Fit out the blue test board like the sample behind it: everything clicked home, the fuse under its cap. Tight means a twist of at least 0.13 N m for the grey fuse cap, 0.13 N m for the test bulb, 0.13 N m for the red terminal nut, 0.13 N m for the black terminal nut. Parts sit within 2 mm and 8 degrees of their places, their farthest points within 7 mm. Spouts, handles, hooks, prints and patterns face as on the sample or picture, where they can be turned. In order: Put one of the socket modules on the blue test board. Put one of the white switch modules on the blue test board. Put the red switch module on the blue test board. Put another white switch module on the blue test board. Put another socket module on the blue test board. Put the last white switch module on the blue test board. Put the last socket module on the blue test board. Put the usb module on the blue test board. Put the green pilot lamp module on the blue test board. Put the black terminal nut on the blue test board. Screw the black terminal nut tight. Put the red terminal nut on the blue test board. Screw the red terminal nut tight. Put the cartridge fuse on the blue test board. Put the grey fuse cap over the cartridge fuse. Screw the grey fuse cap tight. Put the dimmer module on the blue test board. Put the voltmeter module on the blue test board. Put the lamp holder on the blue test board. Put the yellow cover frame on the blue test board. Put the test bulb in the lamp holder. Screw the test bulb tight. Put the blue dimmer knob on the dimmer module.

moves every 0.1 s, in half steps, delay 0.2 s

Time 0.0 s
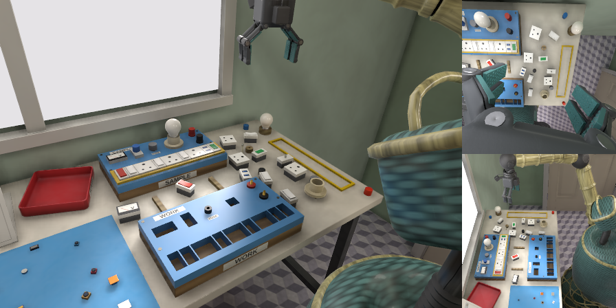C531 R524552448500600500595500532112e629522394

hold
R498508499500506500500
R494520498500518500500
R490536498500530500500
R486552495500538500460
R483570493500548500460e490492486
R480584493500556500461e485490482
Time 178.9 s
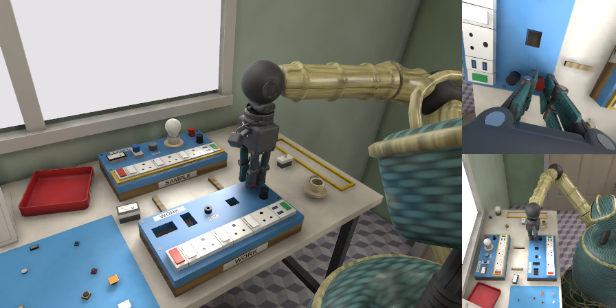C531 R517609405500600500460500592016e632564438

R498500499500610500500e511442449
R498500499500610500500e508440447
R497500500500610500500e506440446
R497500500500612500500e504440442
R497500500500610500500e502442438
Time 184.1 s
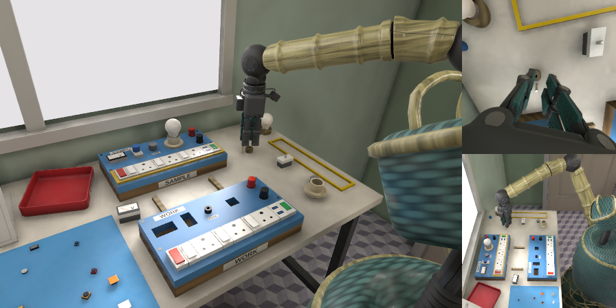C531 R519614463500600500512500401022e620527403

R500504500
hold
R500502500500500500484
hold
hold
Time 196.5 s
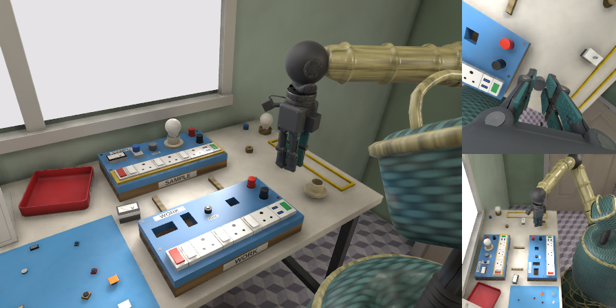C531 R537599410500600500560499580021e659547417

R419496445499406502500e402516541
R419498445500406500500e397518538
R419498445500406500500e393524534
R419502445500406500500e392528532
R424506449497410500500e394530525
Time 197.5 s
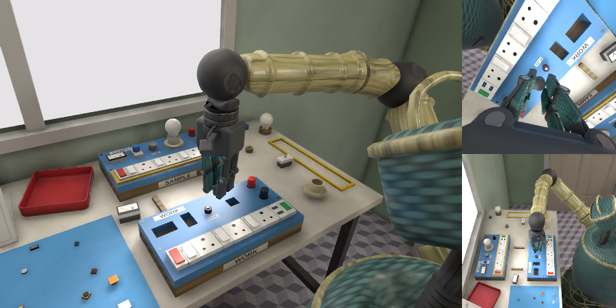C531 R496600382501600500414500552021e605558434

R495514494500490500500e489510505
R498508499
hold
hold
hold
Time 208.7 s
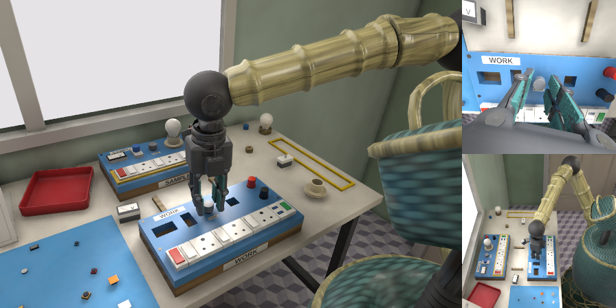C531 R492608380500600500590500544031e608526400

R500502500500392500500
R500500497498392499500e482564568
R498500499498392499500e478568565
R499502502500390500500e477568560
R501500498500392500500e478566553
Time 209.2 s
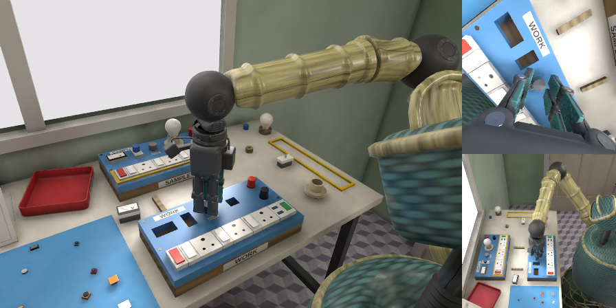C531 R492608380500600500510500600031e605543421

R501500498501392498500e473568549
R500502500501392498500
R498502499498416499486e477552533
R498500499498460499500
hold
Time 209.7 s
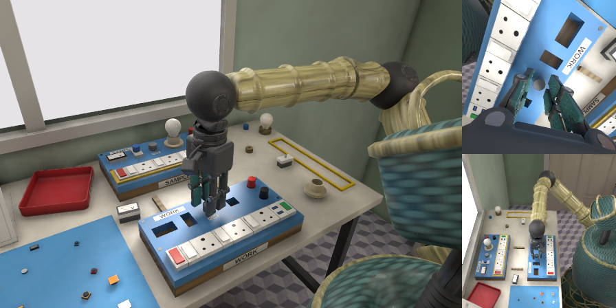C531 R492608380500600501420499560031e599561435

hold
R500500500500500500500
hold
R498500499500524500500
R498500499500568500500e516458474
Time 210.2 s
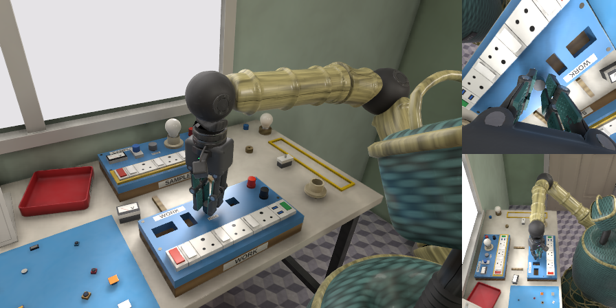C531 R492608380500600500411500545021e597564437

R498500499502598501500e525442461
R498500499502608501500e526434452
R498500499500610500500e524432448
R498500499502610501500e523432443
R498500499502610501500
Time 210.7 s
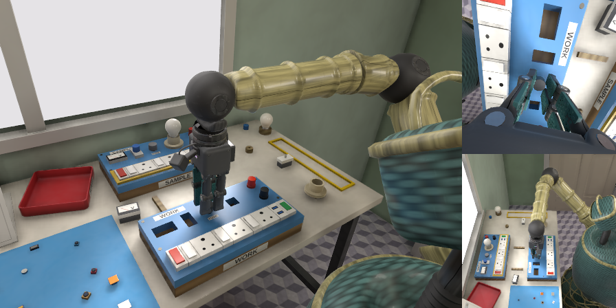C531 R492608380500600500464500593020e602553430

R498500499500608500500e517434434
R498500499502608501500e514436432
R498500499502608501500
R498500499501608498500e508438420
R498500499501608498500e504444417
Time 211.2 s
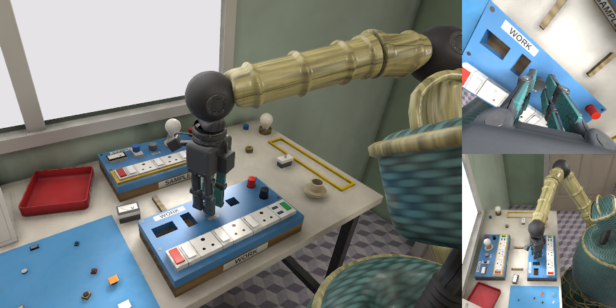C531 R492608380500600500561500579020e607535413

R498500499503608500500
R498500499503608500500e499446404
R498500499501608498500
R498500499501608498500e489452397
R498500499501610498500
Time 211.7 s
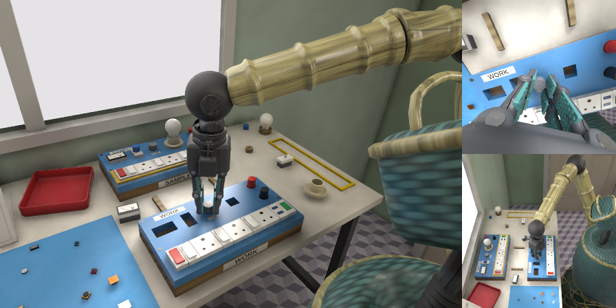C531 R492608380500600499600500490020e608520390

R498500499501610498500e479462387
R498500499501584498500
R498500499501540498500
hold
hold
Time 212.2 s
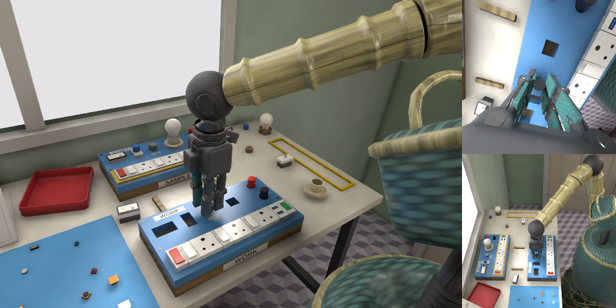C531 R492608380499600499555500417020e605510363

R498500499501498498510
hold
hold
R500500500
R500500500500492500500
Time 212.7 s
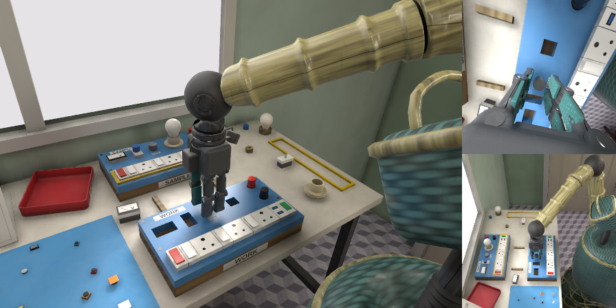C531 R492608380500600500554500416031e604509361

R500500500500452500500e512514555
R500500500500410500500
R502500504498392499500e520538614
R501500498498390499500
R500500500500390500500e509550609
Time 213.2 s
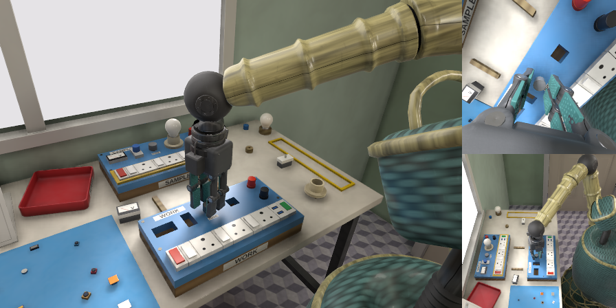C531 R492608380500600500585500448031e606512371

R500500500500388500500
R500502500498388499500e498558599
R498502499498388499500
R500500500498388499500e492564587
R500500500500390500500
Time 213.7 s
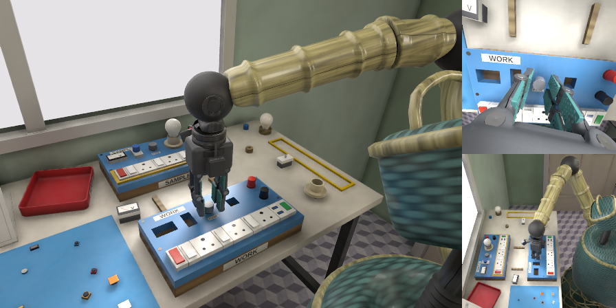C531 R492608380500600500588499548031e608525400

R500502500500390500500e485566577
R500500497498388499500
R500500500498388499500e478570565
R500500500500388500500e477572560
R500502500500390500500e475570556
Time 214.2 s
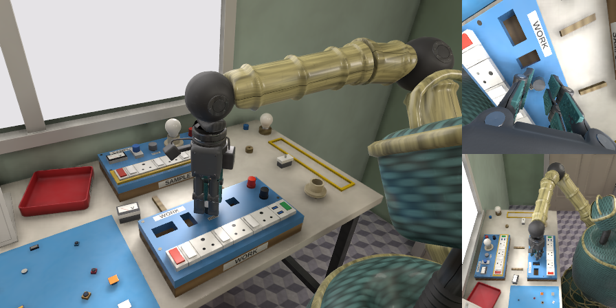C531 R492608380500600500502500600031e605542421

R500502500500390497500e471568551
R500500497500388497500e471568545
R498500499500388500500e470568540
R500502500500388500500e469568537
R500502500500396500486e470564532
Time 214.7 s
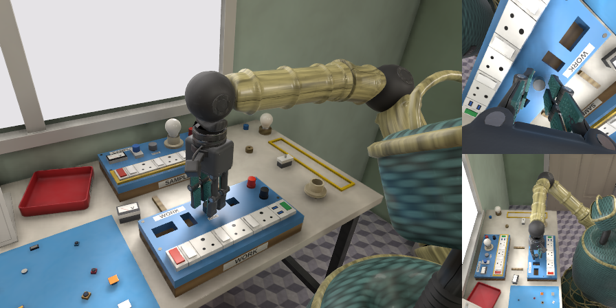C531 R492608380500600500415500552031e598561436

R500502500500436500500
R501500498501476498500
hold
R501500498500510500500
R501500498500548500500e512472486
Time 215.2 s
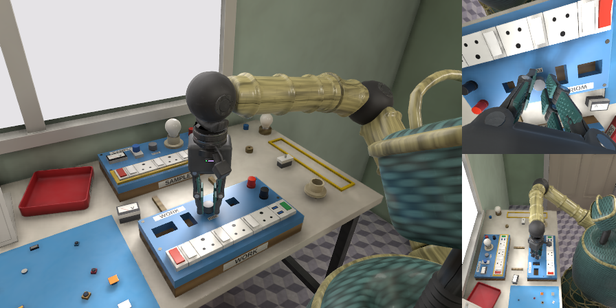C531 R492608380499600500400500494021e593574442

R501500498500590500500e523448475
R500500500500610500500
R498500499500614500500e530430458
R498500499500612500500e527434455
R498500499500612500500e526432452
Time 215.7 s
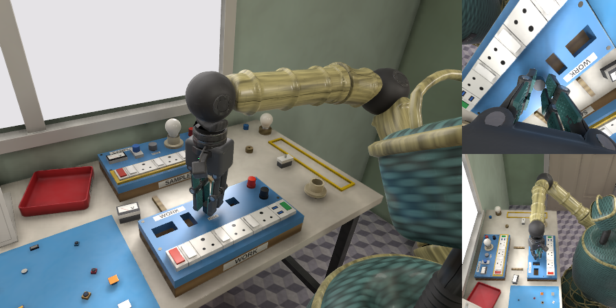C531 R492608380500600500417500556020e597564437

R498500499502614501500e525428447
R498500499500614500500
R498500499500612500500e521430436
R498500499500610500500e516436436
R498500499500610500500e514436429
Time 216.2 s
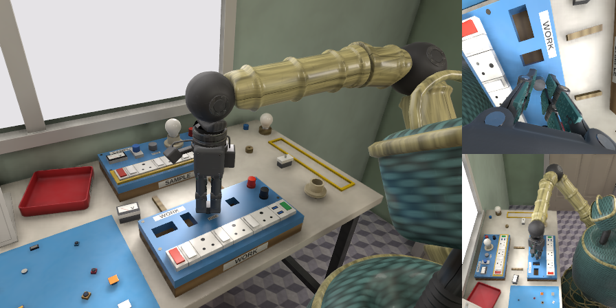C531 R492608380500600500508500600020e604546424

R498500499501612498500e513436423
R498500499503612500500e509438418
R498500499503612500500
R498500499501612498500e501440405
R498500499501612498500
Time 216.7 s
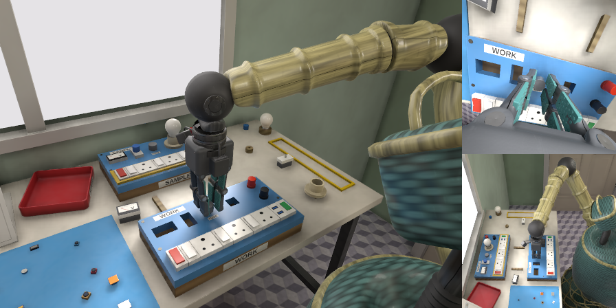C531 R492608380500600499590500544020e608529405

R498500499501610498500e492448397
R498500499501610498500e488454396
R498500499501612498500e482458390
R498500499502604497500
R498500499502566497500e482480428
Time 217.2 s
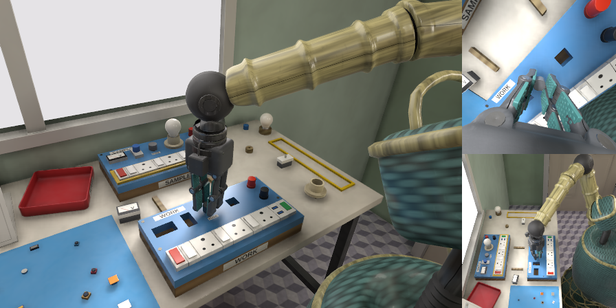C531 R492608380499600499583500444020e607514378

hold
R500500500500502500500
hold
R500500500500498500510
hold
hold
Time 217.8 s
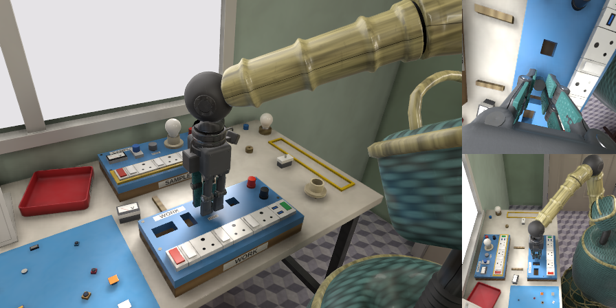C531 R492608380500600500554500416020e604510363

hold
R500500500500492500500
R498500499500456500500
R498500499500414500500e515526586
R500500500500394500500
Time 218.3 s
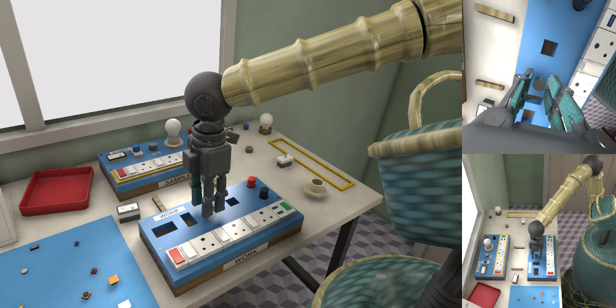C531 R492608380500600500557500418031e604510364

R502500501498392499500e513544610
R500500500498392499500
R499502502498392499500e503554603
R500500500500392500500
R500500500500392500500e497558591
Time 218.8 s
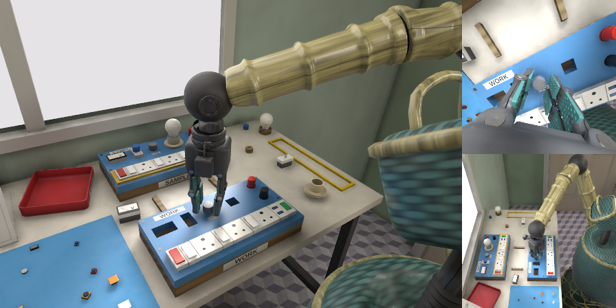C531 R492608380500600500600500495031e608519389

R501500498498392499500
R500502500498392499500e488564580
R498502499500392500500e486566576
R500502500500392500500e482566571
R500500500498392499500
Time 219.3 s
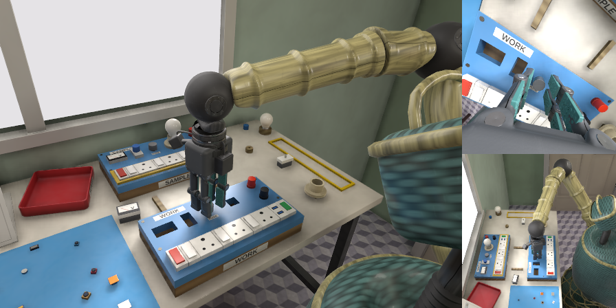C531 R492608380500600500557500582031e607535413

R500500500498392499500e478566558
R498500499500392500500e475570556
R500502500500392500500e473570549
R501502498501390498500e472566544
R500500500501398498481
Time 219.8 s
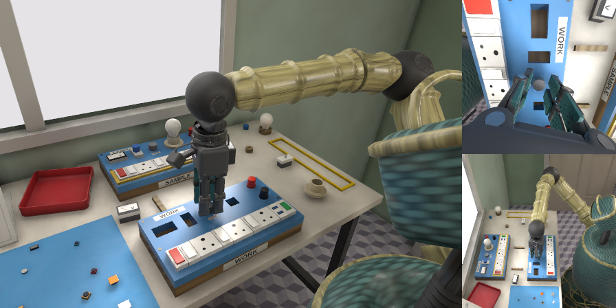C531 R492608380500600500460500592031e602553430

R498500499500438500500e481538523
R500500497500478500500
hold
R500502497500508500500
R500502497500546500500
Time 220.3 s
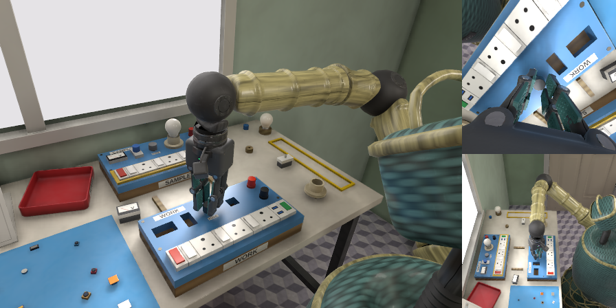C531 R492608380500600500411499545020e597566438

R500502497500586500500e521448466
R498502499500606500500e524440458
R498502499500610500500e523434453
R498502499500612500500e524432448
R498502499500610500500
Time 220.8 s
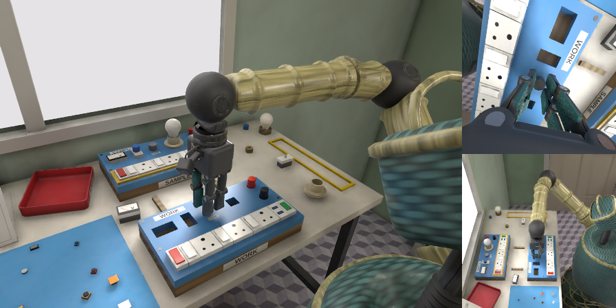C531 R492608380500600500445500583020e600556432

R498502499500610500500e519432438
R498502499500610500500e518438437
R497502500502610501500e514438432
R497502500502608501500
R497502500502608501500e509438418
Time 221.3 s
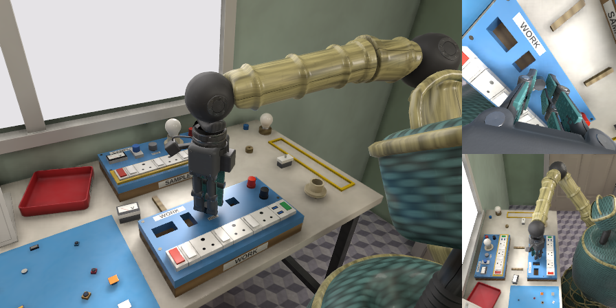C531 R492608380500600500543500590020e606538417

R497502500502610501500
R497502500502610501500e501442408
R497502500503608500500
R497500500503598500500e496462426
R497500500503586500500e497482459
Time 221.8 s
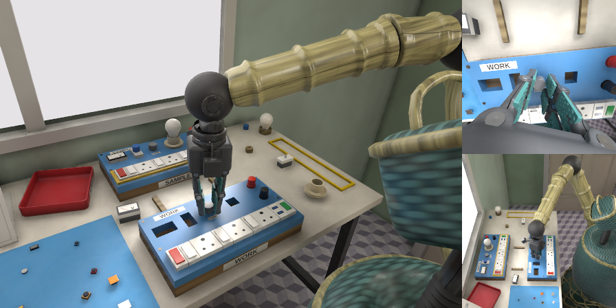C531 R492608380500600499599500510020e608522395

R499500502500568500500e498490479
R500500500500552500500e498498499
R500500500500530500500e500504510
R498500499
hold
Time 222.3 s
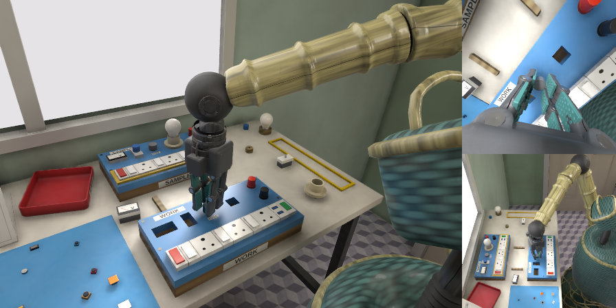C531 R492608380500600500582500443020e608517384

hold
R498500499500506500511
hold
hold
hold
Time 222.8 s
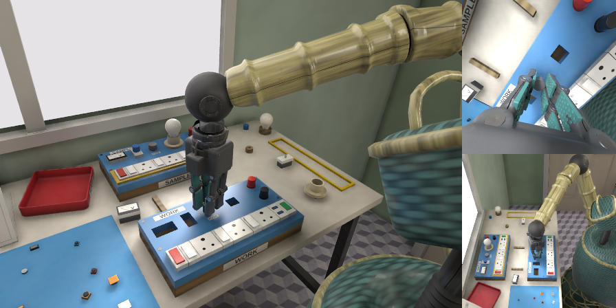C531 R492608380500600500580500440022e608518385

hold
hold
R500490500
R502478501
R507466510500494500500
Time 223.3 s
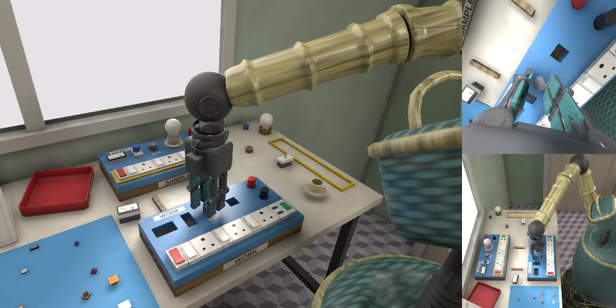C531 R492608380500600500579500438031e608517385

R517464524500488500530e528508522
R533470543500478500500e543518543
R547478558498470499500e555526551
R555484571498464499500e563532559
R560490579500460500500e568538563
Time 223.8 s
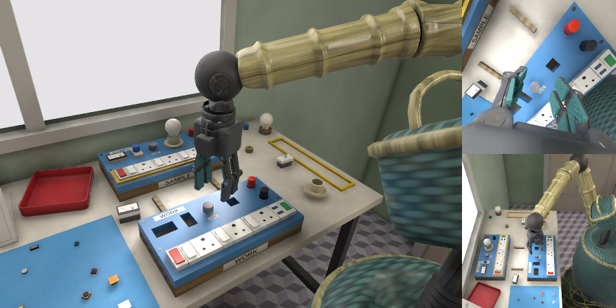C531 R497600387500600500586500448062e614519389

R563496581500458500500e569542561
R564500579501456498500e567546557
R563502581501456498500e564548555
R563502581501458498500e565550551
R563504581501458498500e563552547
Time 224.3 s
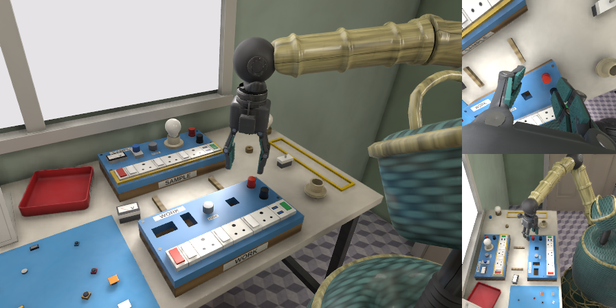C531 R514598408500600499599500485061e633529405

R563508581501458498500e560554543
R560512581500458500500e560554540
R560514579500458500500e556554535
R557516575501460498500e551550529
R554520570501464498500e546548525
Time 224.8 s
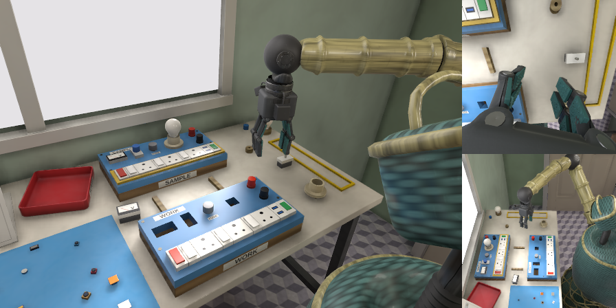C531 R531601430500600499597501524061e650544418

R545524558501470498500e538542522
R535526544501478498500e530534516
R520522527501486498500
R510518514502492501500
R504512505502496501500
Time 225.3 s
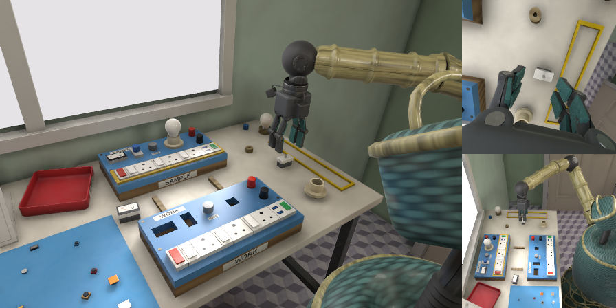C531 R544607446500600499587500550061e662557424

R502508501
R500502500
hold
hold
hold
hold
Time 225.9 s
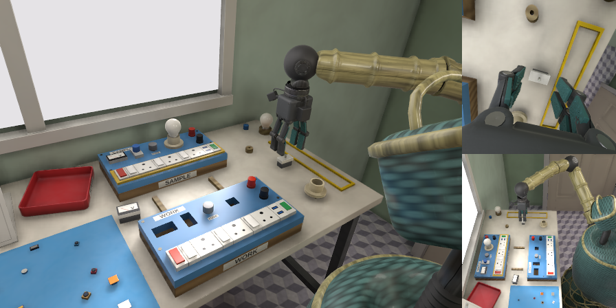C531 R545609447500600500585500552061e664559425

R500506500
R499514502
R499522502
R500526500
R500528500e500512510
R500528500e500512510
R498520499e498508506
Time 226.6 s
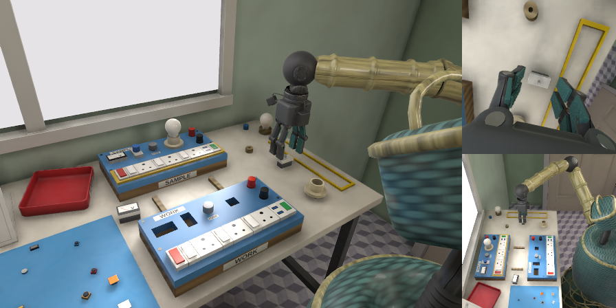C531 R545614447500600500585500552061e664560426

R500510497
hold
R500502500
R500500500498500499474
hold
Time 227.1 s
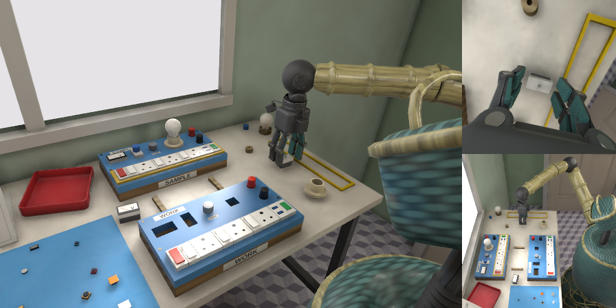C531 R545618447500600500585500552061e664562427

hold
hold
hold
hold
R498486499
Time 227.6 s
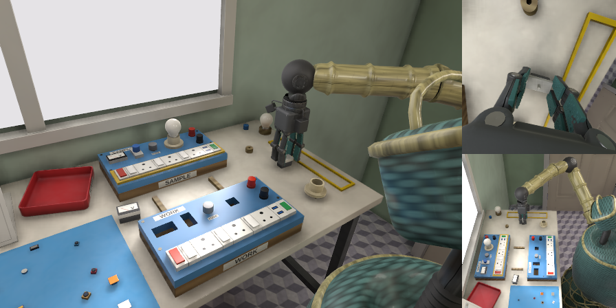C531 R545618447500600499585500552044e664562427

R495472494500496500500
R482458480501488498500
R471454465501480498500e475482497
R458452448500468500500e463482501
R446456438500460500500e454478502
